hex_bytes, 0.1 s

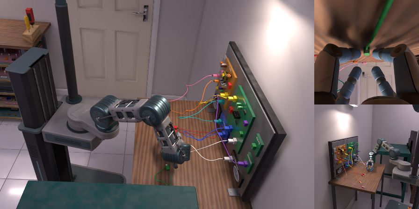R 155 1033 980, -14 60 79, -77 -57 30, 39, tips 0 -29 157, 29 0 158, 0 29 158, -29 0 158. Base. Camera 1068, 6 62 78, 100 -9 0

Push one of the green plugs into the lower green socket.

804800806800800800C29800800800800800800800800800800800800800800800
